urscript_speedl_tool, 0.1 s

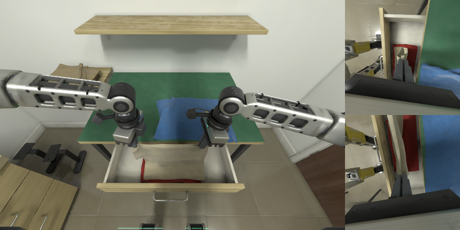R 111 434 222, -20 98 -9, -7 8 99, 2. L -139 423 221, -7 99 -7, 18 8 98, 2. Base. Head 0 50. Camera 1349, 0 77 64, 100 0 0

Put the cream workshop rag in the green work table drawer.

speedl(in_tool([-0.010, 0.061, 0.057, -0.10, 0.00, -0.03]), a=5) # right
rq_move(255) # right
speedl(in_tool([-0.002, 0.057, 0.058, -0.16, 0.05, -0.01]), a=5) # left
rq_move(255) # left
set_base([0.000, 0.000, 0.00])
set_head([0.00, 0.00])
